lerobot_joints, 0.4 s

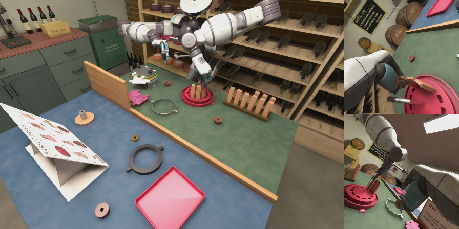R joints 130 47 -86 130 29 -28 68, 654 107 195, 38 60 -70, 39 59 71, 24, tips 21 27 153, 22 89 154, 8 54 93. L joints -1 133 37 112 86 -101 111, 669 413 137, -22 19 -96, -37 -93 -10, 0, tips 21 -44 152, 24 -70 155, 9 -56 79. Torso joints 271. Base. Camera 1450 779 660, -58 -45 -67, -62 79 1
{"right_j1.pos": 129.6, "right_j2.pos": 47.0, "right_j3.pos": -85.9, "right_j4.pos": 129.8, "right_j5.pos": 29.2, "right_j6.pos": -28.3, "right_j7.pos": 67.7, "right_grip.pos": 20, "right_thumb_x.pos": 21.2, "right_thumb_y.pos": 27.1, "right_thumb_z.pos": 153.5, "right_index_x.pos": 22.1, "right_index_y.pos": 88.5, "right_index_z.pos": 154.3, "right_middle_x.pos": 8.4, "right_middle_y.pos": 54.3, "right_middle_z.pos": 93.0, "left_j1.pos": -0.5, "left_j2.pos": 133.4, "left_j3.pos": 36.9, "left_j4.pos": 112.5, "left_j5.pos": 85.6, "left_j6.pos": -101.4, "left_j7.pos": 110.7, "left_grip.pos": 0, "left_thumb_x.pos": 21.1, "left_thumb_y.pos": -44.3, "left_thumb_z.pos": 152.5, "left_index_x.pos": 24.4, "left_index_y.pos": -69.6, "left_index_z.pos": 154.6, "left_middle_x.pos": 9.0, "left_middle_y.pos": -55.9, "left_middle_z.pos": 78.7, "t1.pos": 270.7, "forward.pos": 0.0, "left.pos": 0.0, "turn_left.pos": 0.0}

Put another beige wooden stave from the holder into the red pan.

{"right_j1.pos": 129.6, "right_j2.pos": 47.0, "right_j3.pos": -85.9, "right_j4.pos": 129.8, "right_j5.pos": 29.1, "right_j6.pos": -28.3, "right_j7.pos": 67.7, "right_grip.pos": 20, "right_thumb_x.pos": 21.5, "right_thumb_y.pos": 26.9, "right_thumb_z.pos": 153.2, "right_index_x.pos": 22.1, "right_index_y.pos": 88.8, "right_index_z.pos": 154.5, "right_middle_x.pos": 8.4, "right_middle_y.pos": 54.3, "right_middle_z.pos": 93.3, "left_j1.pos": -0.7, "left_j2.pos": 133.3, "left_j3.pos": 36.9, "left_j4.pos": 112.6, "left_j5.pos": 85.5, "left_j6.pos": -101.2, "left_j7.pos": 111.0, "left_grip.pos": 0, "left_thumb_x.pos": 25.1, "left_thumb_y.pos": -70.8, "left_thumb_z.pos": 142.5, "left_index_x.pos": 29.4, "left_index_y.pos": -43.1, "left_index_z.pos": 143.1, "left_middle_x.pos": 9.0, "left_middle_y.pos": -55.9, "left_middle_z.pos": 78.6, "t1.pos": 270.7, "forward.pos": 0.0, "left.pos": 0.1, "turn_left.pos": 0.0}
